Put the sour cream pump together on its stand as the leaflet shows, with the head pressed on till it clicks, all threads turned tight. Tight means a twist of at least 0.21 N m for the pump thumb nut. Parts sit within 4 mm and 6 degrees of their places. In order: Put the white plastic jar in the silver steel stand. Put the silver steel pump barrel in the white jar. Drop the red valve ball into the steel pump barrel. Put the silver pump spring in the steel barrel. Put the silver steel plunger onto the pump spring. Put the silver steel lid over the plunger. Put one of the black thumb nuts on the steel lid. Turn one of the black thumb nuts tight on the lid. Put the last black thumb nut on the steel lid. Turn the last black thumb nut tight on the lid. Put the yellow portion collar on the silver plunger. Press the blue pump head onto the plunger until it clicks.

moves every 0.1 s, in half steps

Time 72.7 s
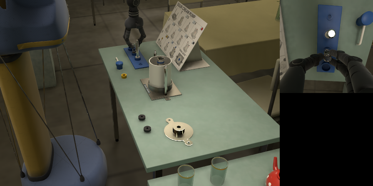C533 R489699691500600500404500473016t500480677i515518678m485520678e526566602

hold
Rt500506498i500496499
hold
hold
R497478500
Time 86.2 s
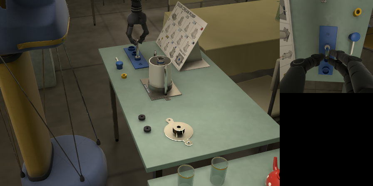C533 R493688676500600501404500473010t500484677i515517678m485515679e529552587

Rt500505500i500495500m500494500
Rt500505500i500495500m500494500
Rt500501499i500499499m500497499
Rt500504498i500496498m500498498
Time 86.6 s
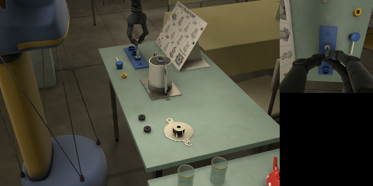C533 R493688676500600501404500473004t500486677i515516679m485509678e529552587

Rt500507497i500493497m500496498
Rt500510496i500491497m500495498
hold
Ri500490497m500497499
Ri500489496m500498499
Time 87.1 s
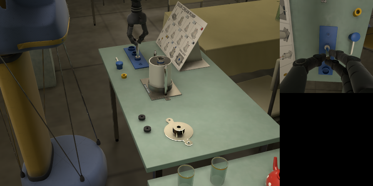C533 R493688676500600501404500473000t500489676i515515678m485504676e529552587

hold
R499494502
R500476497
R503458487
R510442469e500454459
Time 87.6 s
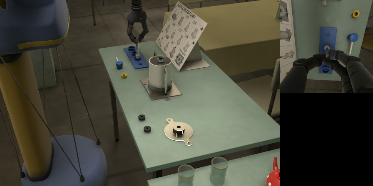C533 R494683675500600501404500473000t500489676i515515678m485504676e529549584

R516434451
R523432434499500502500
R529432423
R531432417497500503500
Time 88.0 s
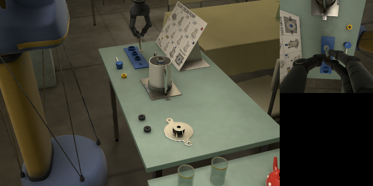C533 R498671663500600501404500473000t500489676i515515678m485504676e529538568

R530430419e487446402
R530430419e481444402
R530430419
R530430419496500502500
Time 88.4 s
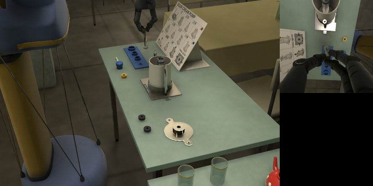C533 R505657645499600500404499473000t500489676i515515678m485504676e525526545

R531432417
R533438416e466462400
R534448411499500502500e461466396
R535464407497500503500
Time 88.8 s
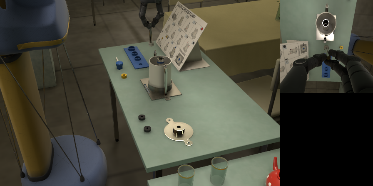C533 R513642624498600500404498473000t500489676i515515678m485504676e518518523

R536480405
R535494410
R530502422
R520510444e480510448
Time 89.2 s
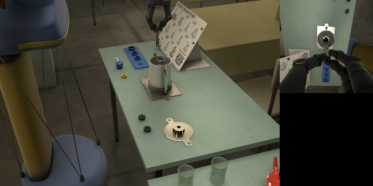C533 R520640606497600499404497473000t500489676i515515678m485504676e511519504

R512514463
R507510482
R503506493
R500502497
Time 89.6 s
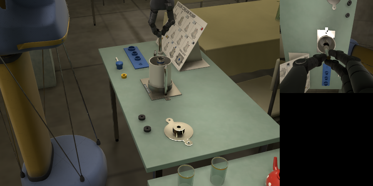C533 R523643599497600499404497473000t500489676i515515678m485504675e509520500

hold
hold
hold
Rt500507498i500488496
R497502500
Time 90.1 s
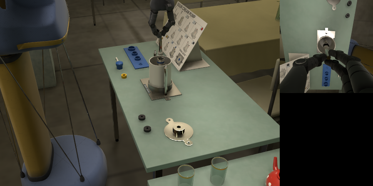C533 R523643598497600498404497473000t500489676i515515678m485504676e509520499

R497506497
R497508497
R497508500
R499508502
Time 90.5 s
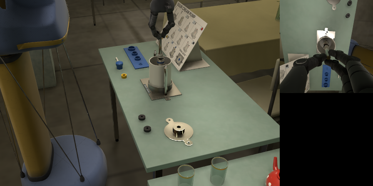C533 R523645597497600498404497473000t500489677i515515679m485504676e510522499

R499508502
R497508503
R497508503
R496508502
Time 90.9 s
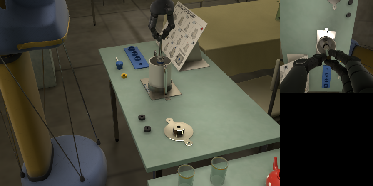C533 R523648598497600498404497473000t500489677i515515679m485504676e510523499

R497508500
R497508500
R497508503
R497508503
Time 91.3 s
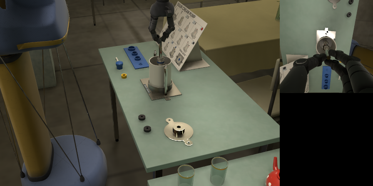C533 R523650597497600498404497473000t500489677i515515679m485504676e511525499

R497508503
R497508503
R497508503
R497508503
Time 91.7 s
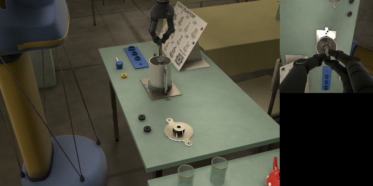C533 R523653598497600498404497473000t500489677i515515679m485504676e512527500

R497510503e501504498
R497510503
R497508503
R496508502
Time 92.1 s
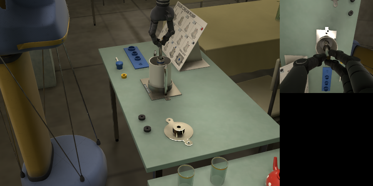C533 R523655598497600498404497473000t500489677i515515679m485504676e512527501

R496508502
R497508503
R497508503t500506497i500487495
R497508503
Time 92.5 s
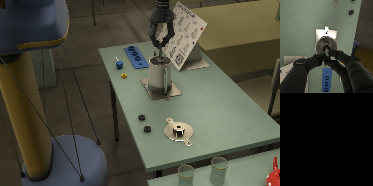C533 R523658598497600498404497473000t500489677i515515679m485504676e513529501

R497508503
R497508503
R497510503
R497510503
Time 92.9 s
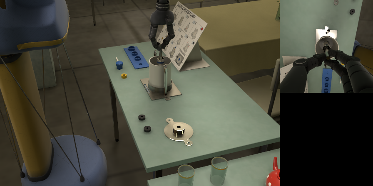C533 R523660598497600498404497473000t500489676i515514679m485504675e514531502

R497508503
R499498502
hold
hold
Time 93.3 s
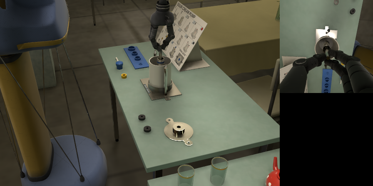C533 R523661598497600498404497473000t500489676i515514678m485504675e514531502

R497496503
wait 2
Ri500489495
Rt500503499i500495498
Rt500499500i500501500m500501500
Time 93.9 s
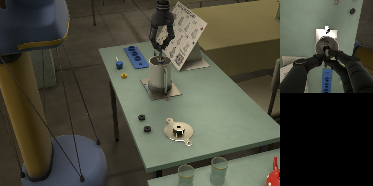C533 R523661598497600498404497473000t500489676i515514678m485504675e514531502

Rt500498500i500501500m500502500
Rt500497500i500502500m500504500
Rt500496500i500503500m500505501
Rt500491500i500508500m500512502
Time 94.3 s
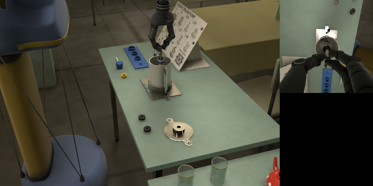C533 R523661598497600498404497473003t500486677i515517679m485506675e514531502

Rt500485500i500514500m500519502
Ri500510499m500517501
Ri500505499m500511501
Rm500506501
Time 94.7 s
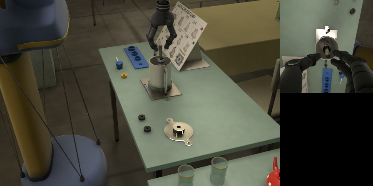C533 R523661598497600498404497473032t500471677i515528678m485525677e514531502

hold
hold
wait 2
R497496503
R497494503
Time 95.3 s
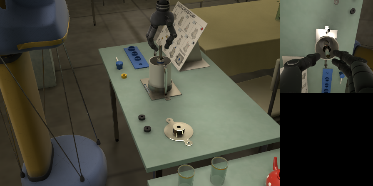C533 R523661598497600498404497473036t500470677i515528678m485528678e514531502

R497480500
R497460500
R496450502
R496456502
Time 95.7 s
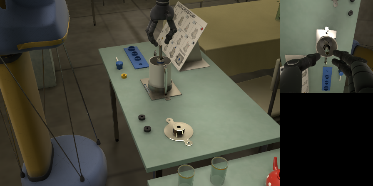C533 R523654598497600499404497473036t500470677i515528678m485528678e512528501

R499468502
R499482502
R499490502
hold
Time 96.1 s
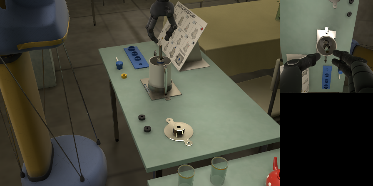C533 R523650598497600499404497473036t500470677i515528678m485528678e511525500

hold
R497496500t500499500i500501500m500501500
R500490484t500491500i500509500m500509500
R505486463t500485500i500515500m500515500e476494460
R506488438e465498438
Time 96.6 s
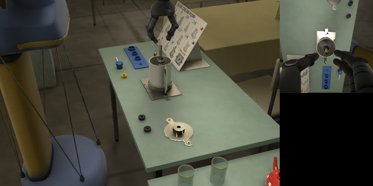C533 R524648594497600498404497473051t500462677i515536678m485536678e509524496

R509494422500498500500e458506425
R512506409500496500500e453518415
R514518403500496497500e450528416
R514534403500496497500e450534418
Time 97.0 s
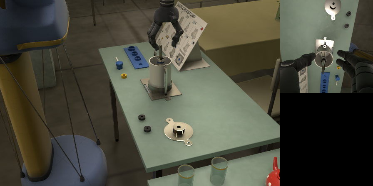C533 R526649578497600499404497471065t500455677i515543678m485543678e499527479

R513546408498496499500
R512556412498496499500
R513560415500494497500
R511564414500494497500e457548442
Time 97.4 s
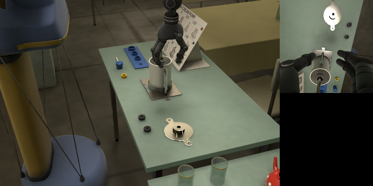C533 R530662555498600499406498467065t500455677i515543678m485543678e490537465

R510562415500496497500e456542446
R511562416500496497500e456542449
R513562415500496497500e457544452
R510562415500496497500e455542453
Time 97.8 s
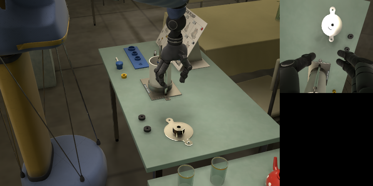C533 R532674539499600500407498464065t500455677i515543678m485543678e481545454

R511562416500496497500e457540457
R511562416500494497500e459538462
R512560419
R508556427500498497500e464550471
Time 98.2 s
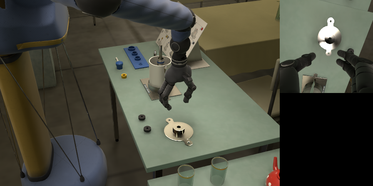C533 R536690518499600500408499460065t500455677i515543678m485543678e473553447

R508550439e463560470
R505544455e474556479
R503534474e486542489
R500522490e492532494
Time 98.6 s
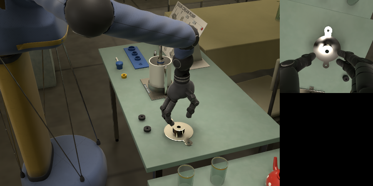C533 R537701508500600500408500460065t500455677i515543678m485543678e467564442

R499510494e492522494
R498502499e495512496
hold
hold
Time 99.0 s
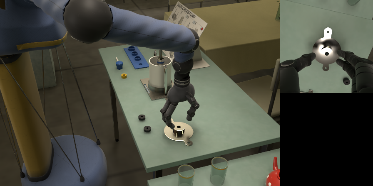C533 R538702507500600500408500460065t500455677i515543678m485543678e466566442

hold
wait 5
R497520503
R496542505
R496546505
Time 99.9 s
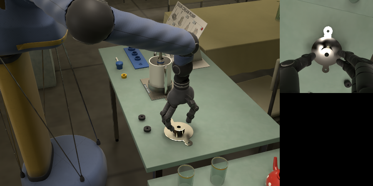C533 R537707507500600500408500460065t500455677i515543678m485543678e468568443

R497534503
R496516502
R496502502
hold
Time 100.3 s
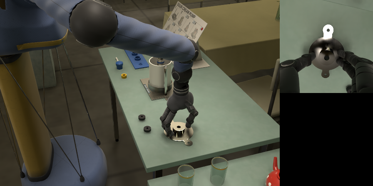C533 R537712507500600500408500460065t500455677i515543678m485543678e469570444

hold
Rt500504500i500496500m500496500
Rt500505500i500495500m500495500
Rt500505500m500495500
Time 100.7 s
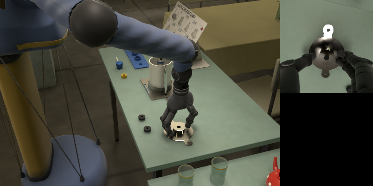C533 R537712507500600500408500460062t500457677i515542678m485542678e469570444

Rt500505500i500495500m500495500
Rt500505500i500495500m500495500
Rt500505500i500495500m500495500
Rt500505500i500495500m500494500
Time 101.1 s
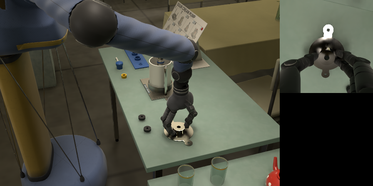C533 R537712507500600500408500460049t500464677i515535678m485535678e469570444

Rt500505500i500495500m500494500
Rt500501500i500495500m500495500
Rt500501500i500501500m500499500
Rt500510498i500494499m500493498
Rt500520494i500487497m500486496
Rt500526491i500481495m500480494
hold
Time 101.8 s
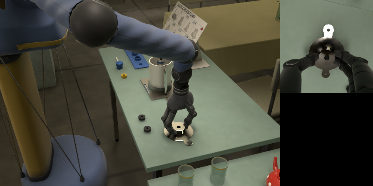C533 R537712507500600500408500460040t500468676i515531678m485531678e469570444

Rt500525491i500481494m500479493
hold
Rm500480494
R497494503
R498476506
R497456513
R494438526
